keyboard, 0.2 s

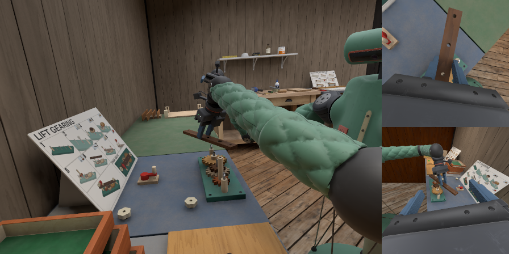R 110 62 1063, -22 17 -96, -91 -39 14, 110. L 36 238 780, -29 86 41, 82 1 57, 33. Base. Camera 380, -2 25 97, 100 7 0

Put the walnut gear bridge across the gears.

L> d9 r5 s19 e8 x33
